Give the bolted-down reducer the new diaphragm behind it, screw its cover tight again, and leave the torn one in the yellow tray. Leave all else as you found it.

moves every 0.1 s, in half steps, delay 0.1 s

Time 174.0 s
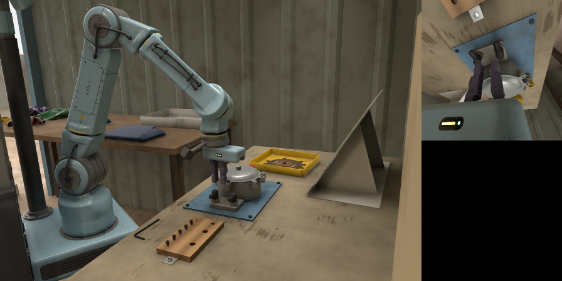C514 R498581457501600500422501562015e436480473

R442538423500546500500
R447542430500540500500
R463540453500528500500
R483534476500514500500
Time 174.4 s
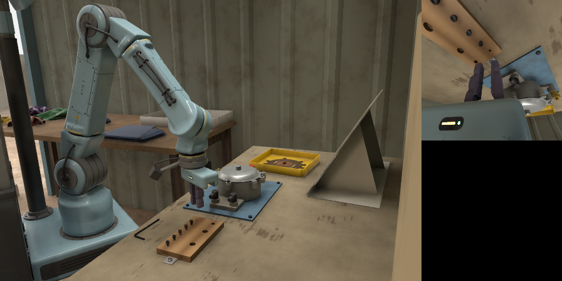C514 R485590440501600500448500585015e435480468

R495520491
R499508497
hold
hold
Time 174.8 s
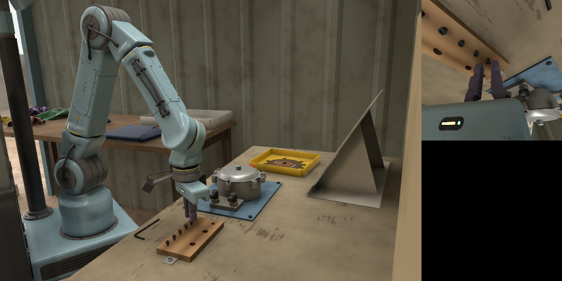C514 R482594437501600500453500588015e437481466

R500506500499500502500
R500512500
R503514499
R504510497
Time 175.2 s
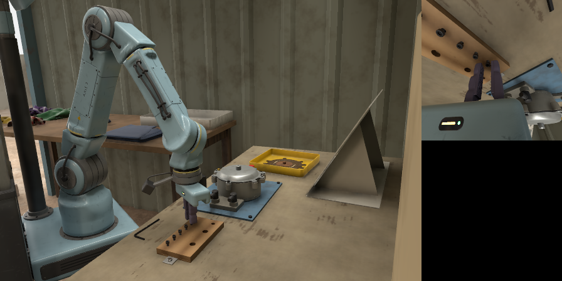C514 R483596437500600500453500588015e439482465

R502506496
R501502498500500500485
R501500498
hold
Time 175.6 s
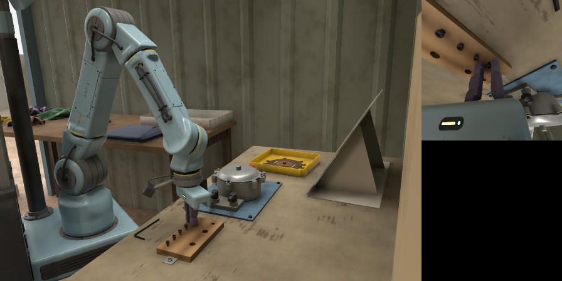C514 R483597436500600500453500588008e440482464

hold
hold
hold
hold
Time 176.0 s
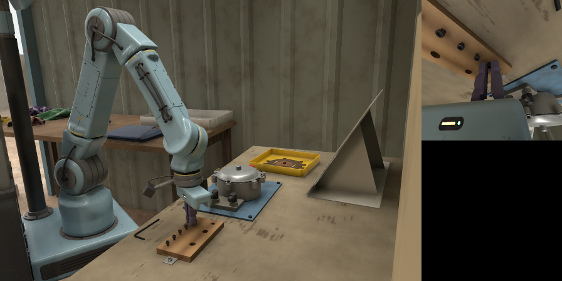C514 R483597436500600500453500588007e440483464

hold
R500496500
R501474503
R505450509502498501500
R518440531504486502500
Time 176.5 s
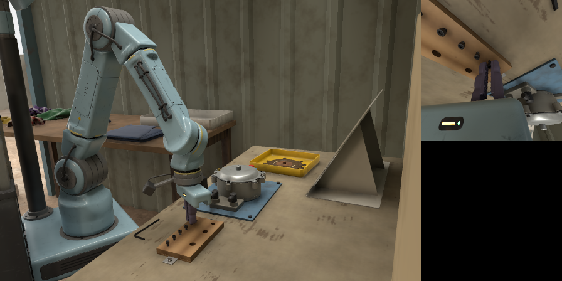C514 R483593437500600500453500588007e436481466

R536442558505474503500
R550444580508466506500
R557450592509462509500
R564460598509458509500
